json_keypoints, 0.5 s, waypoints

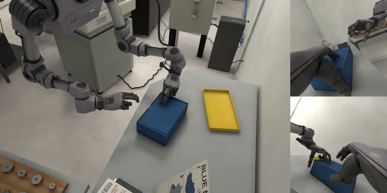R 394 -92 923, 49 63 -61, 66 20 73, 55, tips 15 12 124, 24 81 126, 5 82 125, -11 40 66, -27 38 60. L 483 59 866, -7 -53 -85, -38 80 -46, 96, tips 15 12 123, 26 -104 125, 5 -107 125, -11 -40 66, -27 -37 60. Base. Camera 822 -682 1695, -36 60 -71, 85 52 1
{"right": {"points": [336.0, -166.9, 996.0, 369.6, -99.4, 895.4, 419.0, -84.4, 950.0], "thumb": [15.3, 11.7, 124.4], "index": [23.6, 81.5, 125.8], "middle": [5.0, 82.4, 125.1], "ring": [-11.3, 40.5, 66.4], "little": [-27.0, 37.6, 59.6]}, "left": {"points": [491.9, 122.1, 967.5, 461.4, 105.5, 838.9, 505.5, 12.7, 892.7], "thumb": [15.1, 12.0, 123.0], "index": [25.8, -104.2, 124.9], "middle": [5.0, -106.5, 125.3], "ring": [-11.3, -39.9, 66.0], "little": [-27.0, -37.5, 59.8]}, "base": [0.0, 0.0, 0.000]}

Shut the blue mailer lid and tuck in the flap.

{"right": {"points": [335.6, -167.0, 995.9, 369.1, -99.5, 895.2, 418.7, -84.4, 950.0], "thumb": [15.4, 11.6, 124.4], "index": [23.4, 81.7, 125.8], "middle": [5.0, 82.9, 125.6], "ring": [-11.4, 40.5, 66.5], "little": [-27.1, 37.6, 59.0]}, "left": {"points": [491.5, 121.2, 1005.7, 460.4, 105.3, 877.2, 504.5, 12.5, 929.9], "thumb": [15.2, 12.3, 123.4], "index": [26.3, -105.2, 124.3], "middle": [5.0, -105.0, 125.6], "ring": [-11.3, -39.7, 66.7]}}
